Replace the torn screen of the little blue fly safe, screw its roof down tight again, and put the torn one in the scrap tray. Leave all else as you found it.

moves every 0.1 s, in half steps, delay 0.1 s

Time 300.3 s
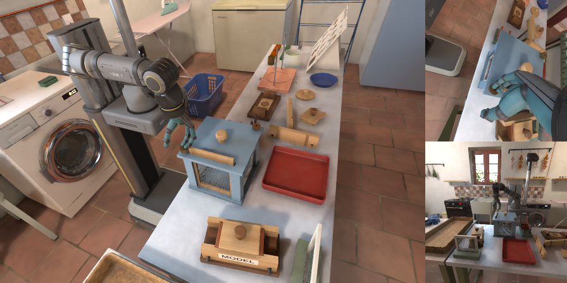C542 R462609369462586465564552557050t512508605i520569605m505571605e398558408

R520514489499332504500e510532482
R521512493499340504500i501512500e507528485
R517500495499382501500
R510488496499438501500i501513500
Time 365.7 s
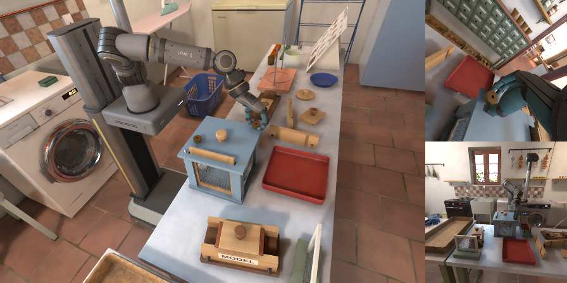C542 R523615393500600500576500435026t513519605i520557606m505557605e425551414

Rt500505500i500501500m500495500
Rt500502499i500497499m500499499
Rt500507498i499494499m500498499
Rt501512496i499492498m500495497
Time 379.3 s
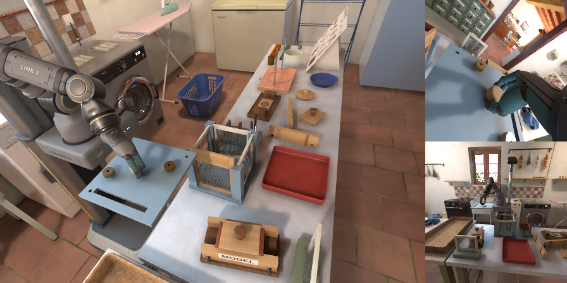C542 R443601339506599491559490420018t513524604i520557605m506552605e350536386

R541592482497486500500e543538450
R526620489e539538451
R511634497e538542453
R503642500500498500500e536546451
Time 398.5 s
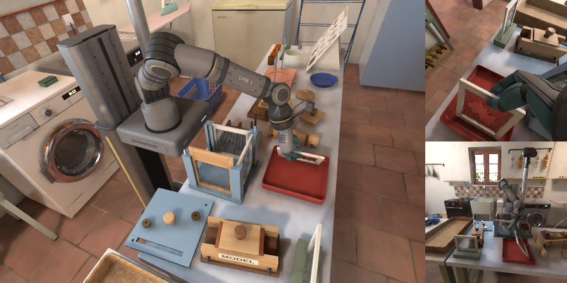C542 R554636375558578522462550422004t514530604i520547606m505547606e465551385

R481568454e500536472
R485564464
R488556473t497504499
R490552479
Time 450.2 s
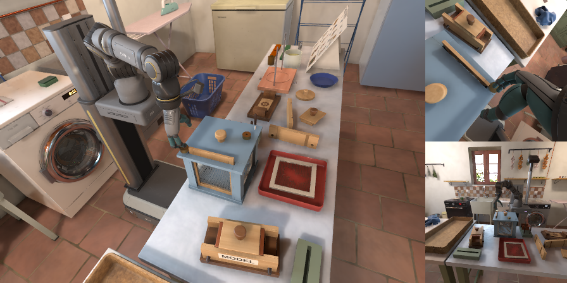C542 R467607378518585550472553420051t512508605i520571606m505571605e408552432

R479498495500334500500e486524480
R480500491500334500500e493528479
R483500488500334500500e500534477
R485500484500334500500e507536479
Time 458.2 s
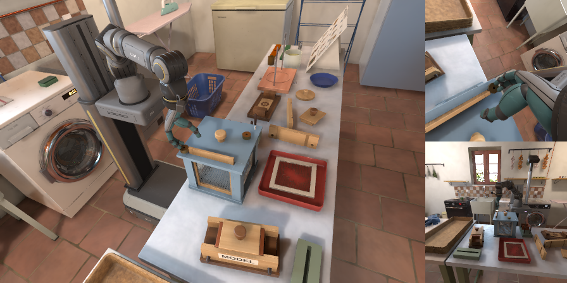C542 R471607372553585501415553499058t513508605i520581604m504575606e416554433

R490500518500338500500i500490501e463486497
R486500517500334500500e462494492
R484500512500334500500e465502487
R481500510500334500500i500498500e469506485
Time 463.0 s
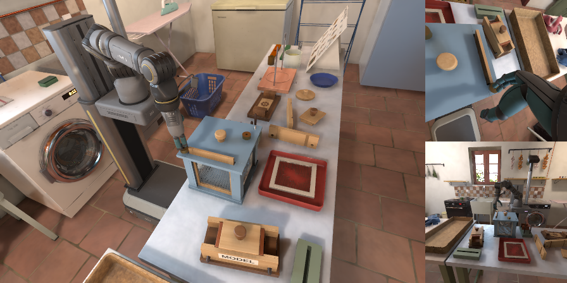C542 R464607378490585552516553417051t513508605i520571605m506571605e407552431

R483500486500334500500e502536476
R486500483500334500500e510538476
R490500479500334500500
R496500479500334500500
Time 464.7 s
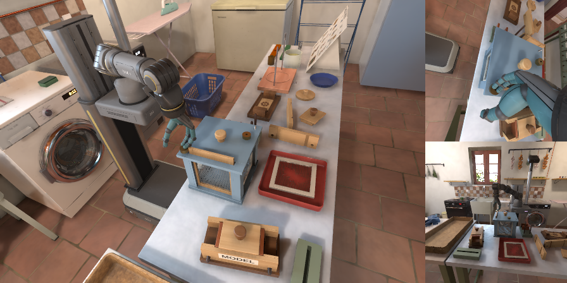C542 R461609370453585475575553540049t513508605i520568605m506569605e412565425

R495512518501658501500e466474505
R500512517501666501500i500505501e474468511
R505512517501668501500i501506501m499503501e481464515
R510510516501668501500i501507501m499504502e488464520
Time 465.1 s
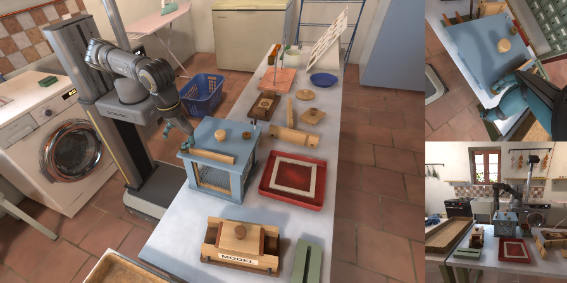C542 R461609374451585517581552473047t513508605i519566605m506568604e407561426

R511510514501668501500i501509501m498505502e494464520
R513512510503668503500i501509500e504470521
R515512507503670503500i502509500m498505501e511474520
R518514502503670503500i502510500
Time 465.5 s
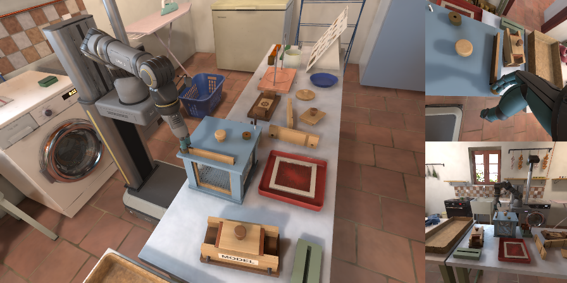C542 R464609378483585549530552420048t513508605i520567606m505569605e405555429

R517514497503670503500i501510500m499505501
R516514493504668501500m499505501
R516514490503668500500i501511500m499506501
R512514486503668500500i501512499e531508503
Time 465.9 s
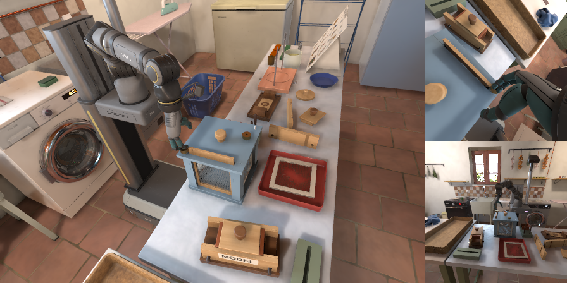C542 R469609377528585545457552427048t513508605i520567606m505569605e409552432

R509514483503670500500i500513499
R505514482503670500500i500513499
R502510482504662499500i500514499m499507501
R499498487503618500500m499508501
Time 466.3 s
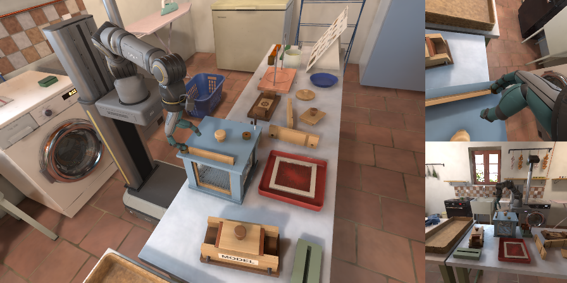C542 R471609373553585506416553487048t513508605i520568605m505569605e414552433

R500486494503562500500i500515499
R500486506503480500500
R498490513503414500500e479488498
R497496517501366499500i500505499m501497499e467482498
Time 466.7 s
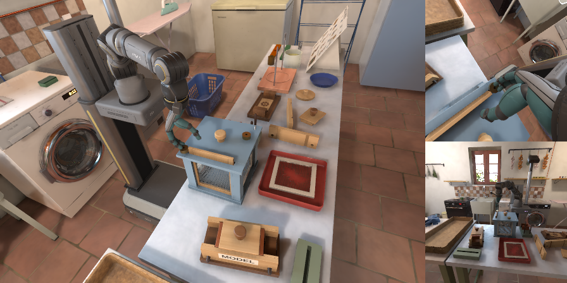C542 R471608372552585492416553513057t513508605i520579605m504576606e418554433

R494498520500344500500i500501500m501495499e463484497
R490498518500336500500i500496501e463486497
R486500517500334500500i500492501m500497500e466492494
R484498512500334500500i500490501e468498490
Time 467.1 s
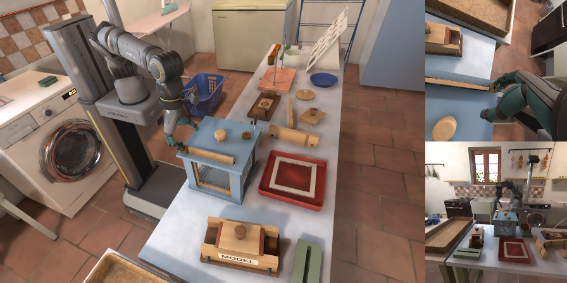C542 R470607376542585532433553448056t513508605i520580605m505572605e412552433

R480500508500334500500m500499500e471506487
R479500504500334500500e475514483
R477500500500334500500e479518481
R479500495500334500500e486526477
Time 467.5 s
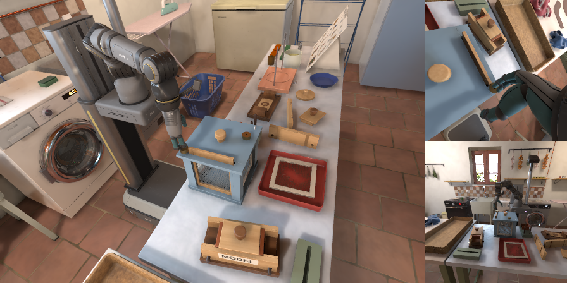C542 R466607378501585553498553415051t512508605i520571606m505571605e408552431

R480500491500334500500e492530477
R483500486500334500500e502536476
R486500483500334500500e509536478
R492500480500334500500e520538481
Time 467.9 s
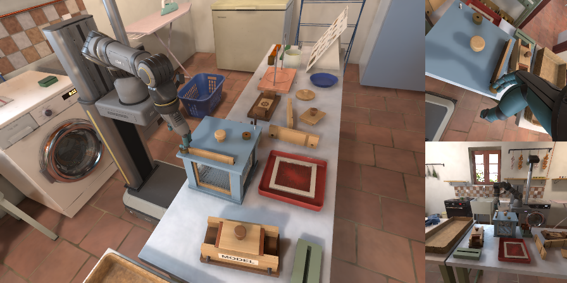C542 R461607376460585534565553445051t512508605i520571606m505571605e406556428

R496500479500334500500e526538483
R502500479500334500500e533538488
R503502480500342500500
R504514485500382500500
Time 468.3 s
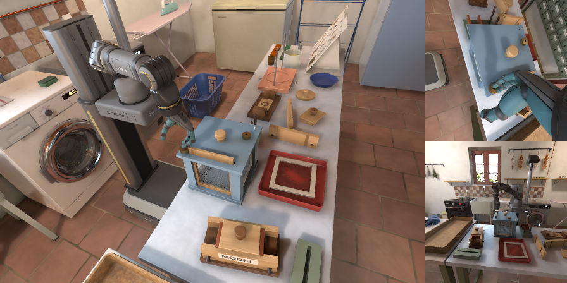C542 R460607371448585491584553515051t512508605i520571606m505571605e409562425

R503524492499438501500
R500524503499520501500
R494516511499590501500
R493514515501638501500
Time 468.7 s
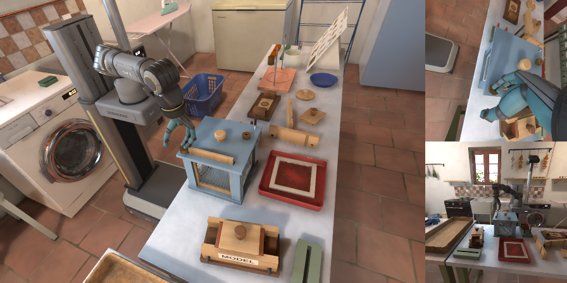C542 R461609370454585475575553539048t512508605i520567605m505569605e411565425

R494512517501660501500i501505500e469472508
R498512516501666501500m499502501e473470509
R504512516501668501500i501506500e477468514
R510512516501670501500i501507500m499504501e487464518
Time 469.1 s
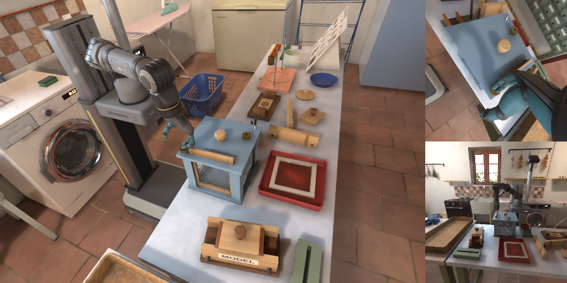C542 R461610374451585517581552473047t513508605i520566605m506568605e407560426

R511512514503670503500i501508500e495464521
R514512512503670503500i501509500m499505501e504468521
R515512507503670503500i501509500e512472521
R517512503503670503500i501509500e518480519
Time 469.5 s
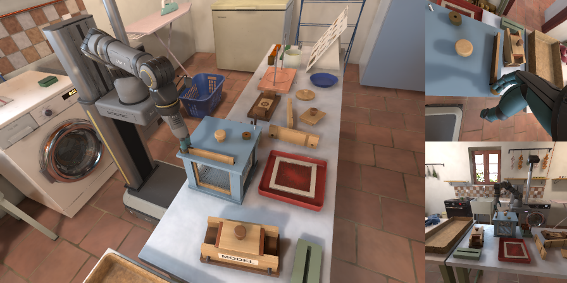C542 R464609378482585549530552420048t513508605i520568605m506569605e406555429

R518512499503670503500i501509500m499505502e522486517
R517514495504670501500i501510500e528494515
R516514490503670500500e532500510
R512514486503670500500i501510500m498505501e534506506
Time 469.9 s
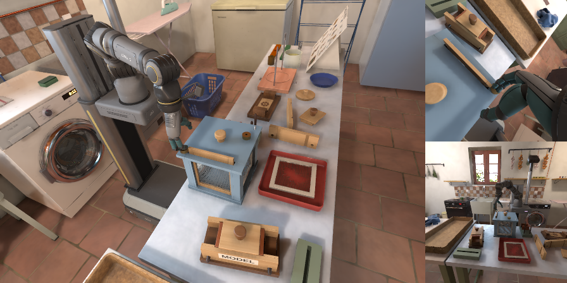C542 R469609377527585545457552426049t513508605i520569605m506570605e409552432

R510514485503670500500e535512502
R506514483503670500500e535518499
R503512483504662499500i500511500
R500500489504620499500m499506501
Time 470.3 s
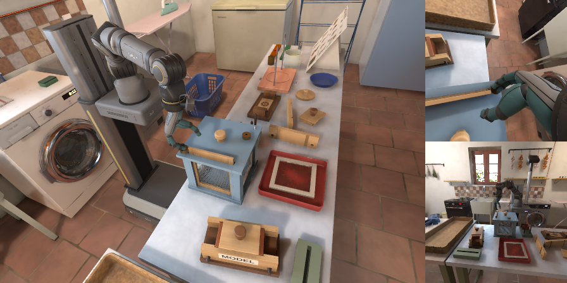C542 R471609373552585506416553487049t513508605i521569605m505570605e414552433

R500488494504564499500i500512500
R500486506503482500500i499512500
R498490513501414501500
R497496517500366500500m501498500
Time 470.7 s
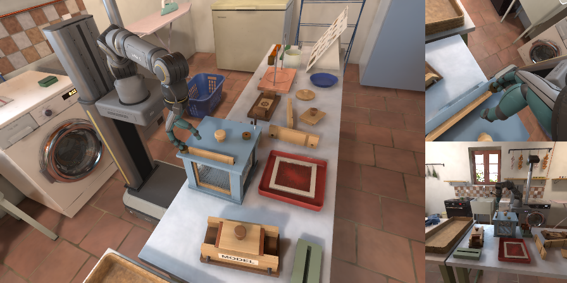C542 R471608372552585492416553513056t513508605i520577606m504575606e417554433

R494498520500344500500i500501499m501496499e465482498
R490500518500338500500i500495500m501496499e460486494
R486500517500336500500i500492500
R483498514500334500500i500492500
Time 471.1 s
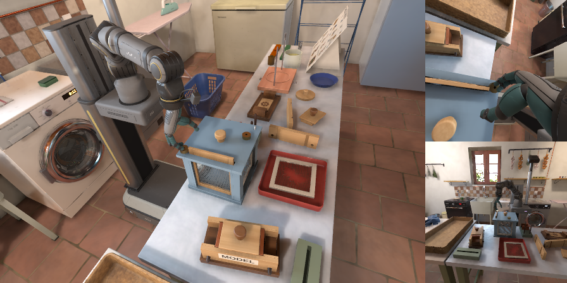C542 R470608376542585532433553448055t513508605i520577605m505572605e413552433

R481498510500334500500m500499500
R479498504500334500500
R477500500500334500500e481520477
R477500494500334500500e485528473
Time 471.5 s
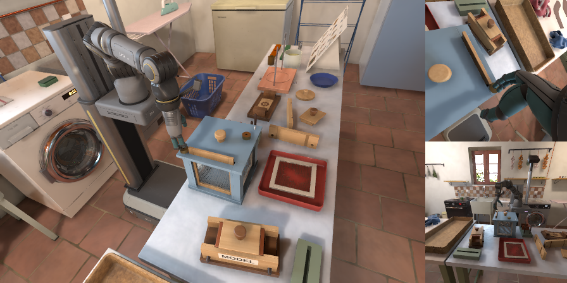C542 R466607378501585553498553415051t513508605i520571605m505571605e408551432

R479500490500334500500e489534472
R483500486500334500500
R486500483500334500500
R492500480500334500500
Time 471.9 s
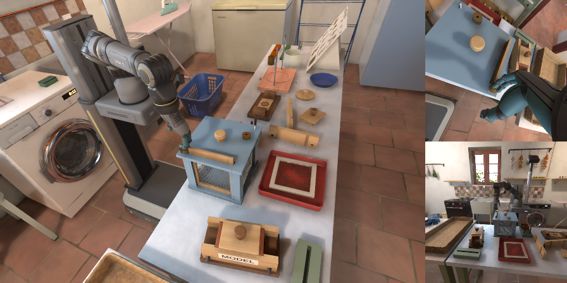C542 R461607376460585534565553445051t513508605i520571605m505571605e406556428

R496500479500332500500
R502500479500332500500
R503500480499342501500
R506500486499384501500
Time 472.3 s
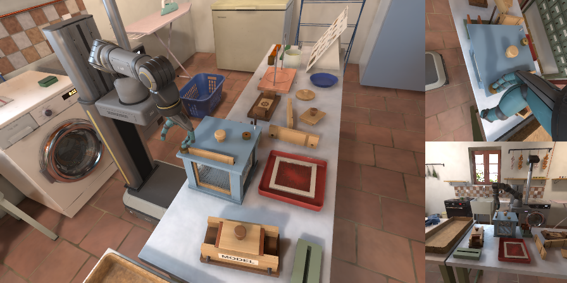C542 R460607371448585490584553516051t513508605i520571605m505571605e409561426

R503500492499432501500
hold
hold
hold
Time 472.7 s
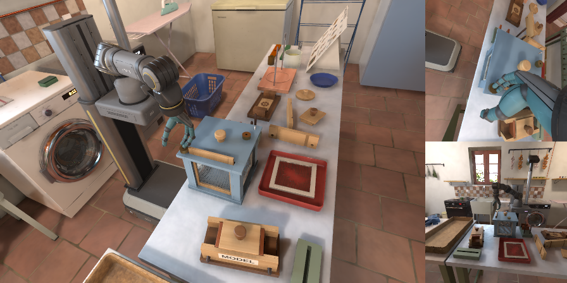C542 R461608369456585470571553547051t513508605i520571605m505571605e412564425

hold
R500514500e494510491
R501524501500508500500
R498526507500550500500
R496516513500598500500
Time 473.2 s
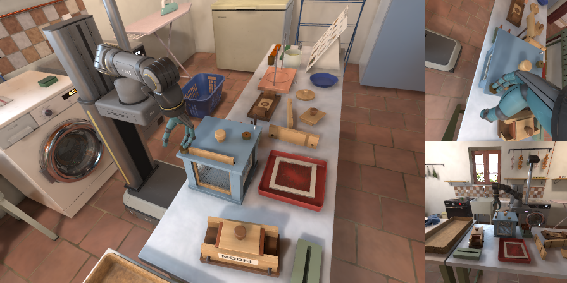C542 R461609369456585470571553547051t513508605i520570605m505571605e412565425

R493514515501638501500
R496512515501658501500i501504501m499503501
R500512514501666501500m499504501e476468512
R504512516501668501500i501505501m498505501e483464514
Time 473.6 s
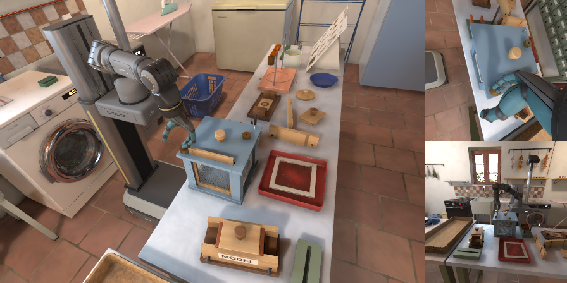C542 R460610373448585500585552500047t513508605i519567605m507567605e408561425

R508512514501668501500i501507500m498506501e488466517
R513512513503668503500i501509500m498506501e497466520
R514512509503670503500i501509500m499506501e504470521
R517512506503670503500i502510500m499507501e511474520
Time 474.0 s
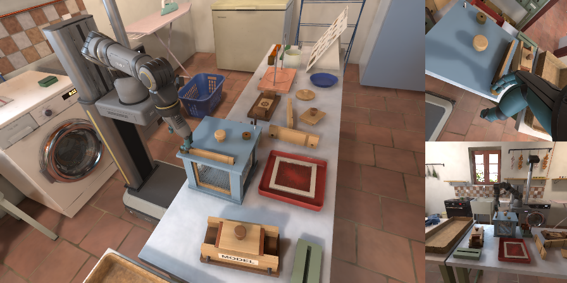C542 R462610377467585540555552434047t513508605i519567605m505568605e406556428

R517512503503670503500e517480520
R517512497503668503500i502510500
R516514493504668501500i501511500m499507501
R516514490504668501500
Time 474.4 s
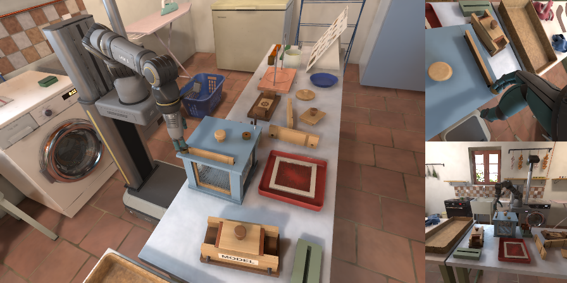C542 R467609378511585551483552416049t513508605i520568605m506570605e408552431

R513514487503670500500i501511500
R510514485503670500500i500512500e533514502
R506514483503670500500m498507502e531520498
R502512482504660499500i500513500
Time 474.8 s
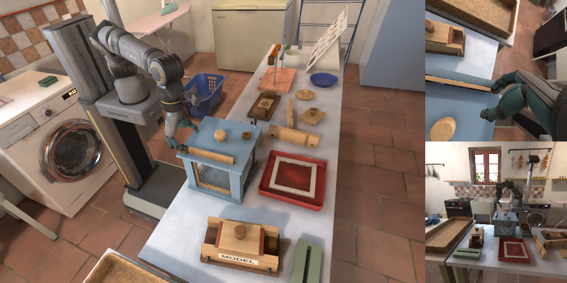C542 R471609375547585523425553460049t513508605i521568605m506570605e413551434

R500500489504618499500
R500488497504562499500i500513499
R501488507503482500500i499514499
R501492513503414500500i499510498
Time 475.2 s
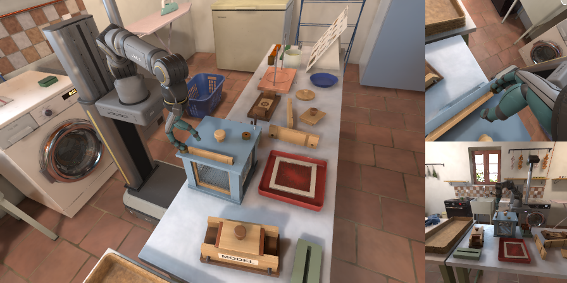C542 R471609371552585488417553518052t513508605i521572606m505573606e417554433

R497496517501366501500m501499500
R493498518500344500500i500501499m501495499e465482498
R490498518500336500500i500496501m501494499e462486495
R486498517500334500500i500491501m501496499e461492491
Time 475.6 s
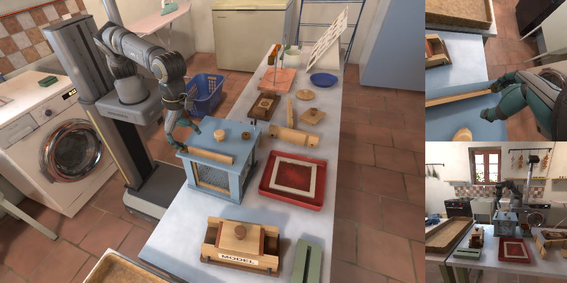C542 R471608374550585517419553473058t513508605i520581604m505575606e415552434

R483498514500334500500i500491501
R481500510500334500500
R479500504500334500500
R477500500500334500500
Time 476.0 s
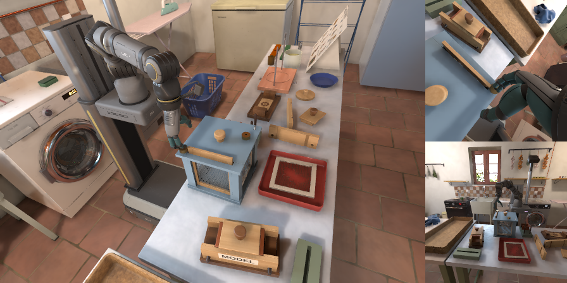C542 R467608378518585550470553421051t512508605i520572605m505571606e409551432

R479500495500334500500e485526476
R480500491500334500500e489532474
R485500487500334500500e499538473
R486500483500334500500e507540476
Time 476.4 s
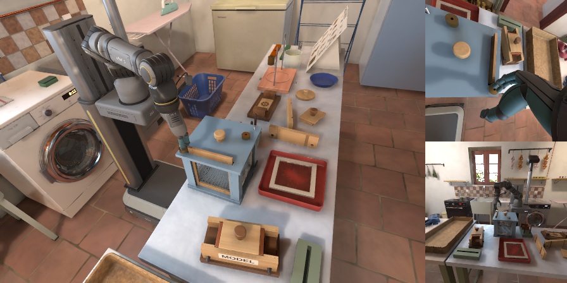C542 R463608377473585546543553427051t512508605i520571605m506571605e406554429

R492500480500334500500
R495500477500334500500
R500500477500334500500
R503502480500342500500
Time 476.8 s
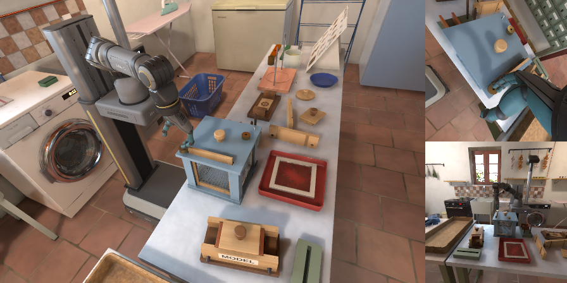C542 R460608373448585508584553487051t512508605i520571605m506571605e408560426

R504514487500382500500
R502524493499438501500
R499524501499520501500
R496516510500588503500e479490501
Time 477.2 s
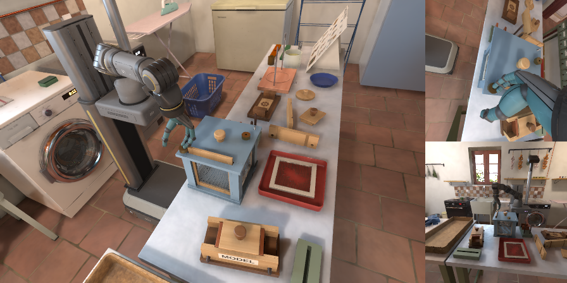C542 R461609370455585472573552544050t512508605i520571605m506570605e412564425

R494516514501636501500e472480502
R496514515501660501500i501503500e469472505
R500514517501668501500i501504500m499505501e473466512
R505514517501670504500i501505500e483466517
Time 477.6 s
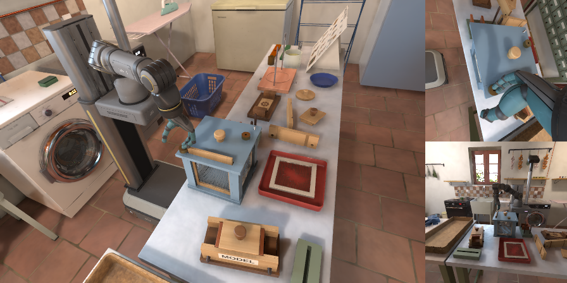C542 R460610373448586499586552501047t513508605i519567605m506567605e408562425

R510512516503670503500i501506500m499505501e491464520
R512512516503670503500i502508500m499506501e498466521
R515512513501668501500e504468521
R518512510501668501500i502509500m499507501e511472523
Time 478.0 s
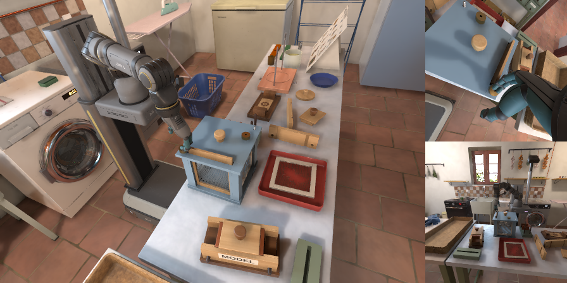C542 R462610376467585541554552434047t513508605i519567605m506568605e406556428

R521512505501668501500i503509500e519478520
R523512500503670500500e525486517
R523512495503670500500i503509501e529494513
R521512490504670499500i503509501m499506502e534500509
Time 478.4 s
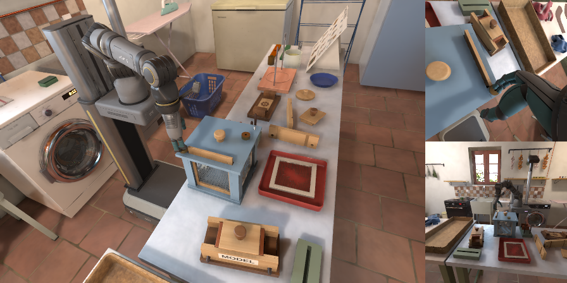C542 R466610378511586551483552416049t513508605i519569605m505570605e408552432

R519512488504668499500e535508505
R517514483504668499500i503509500e535514502
R513516482501668499500i503509500e535520499
R509514480501660499500e534524495
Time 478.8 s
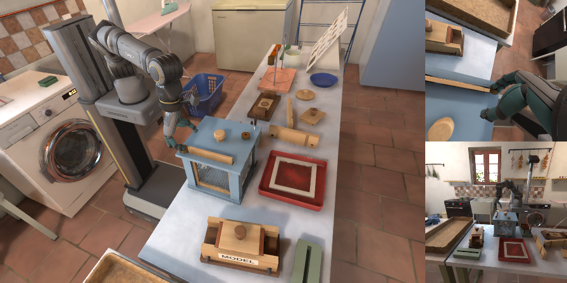C542 R470609375547585524424552461051t513508605i519570606m505572606e413552433

R507502485501620499500
R506490492503564497500i503509499
R506488500503482497500m500503500
R501492510501414499500i502506499m500501500
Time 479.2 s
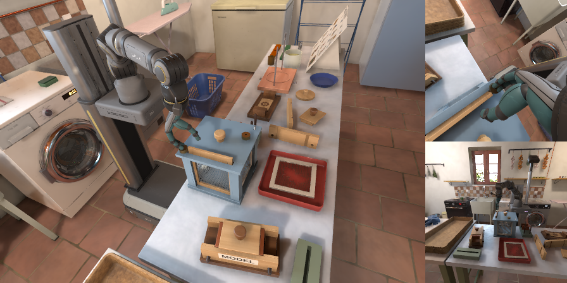C542 R471609371551585488417552519053t513508605i521573606m505574606e418554433

R497494517499366499500i501502499m501497499
R494498520499344499500i498494500m501496499
R491498520500336500500i497493500e463484497
R487500515500334500500i498493501e463494491
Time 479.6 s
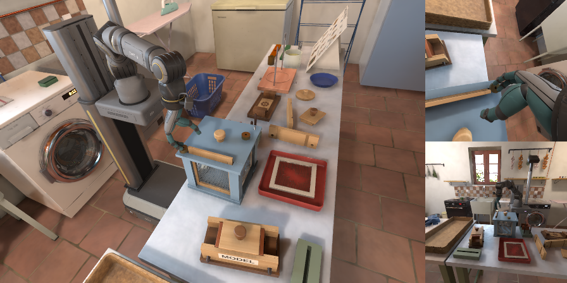C542 R471608374550585517419553473055t513508605i523577605m505573606e415552434

R481500512500334500500m500499500e465500487
R480500508500334500500e469506485
R480498505500334500500e475512483
R479498501500334500500e479518478
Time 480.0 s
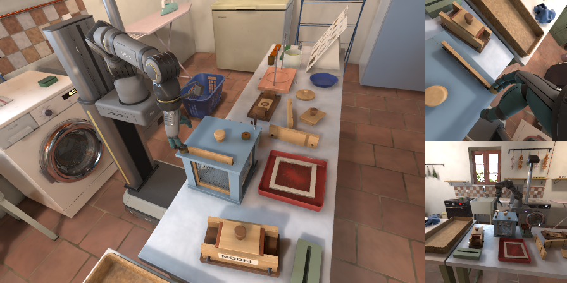C542 R467608378519585550470553421051t513508605i520571606m506571605e409551433

R479500495500334500500
R479500490500334500500
R483500486500334500500
R486500483500334500500
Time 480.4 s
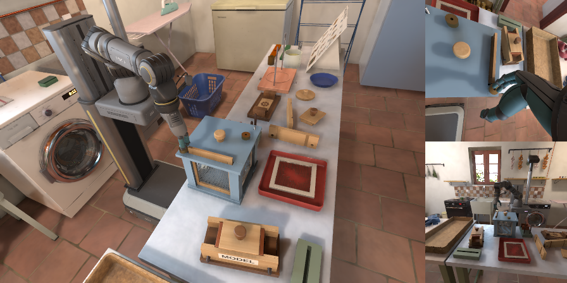C542 R463608377473585546543553427051t513508605i520570606m506571605e406554429

R492500480500334500500
R496500479500332500500e523544481
R500500477500332500500
R503502480500342500500
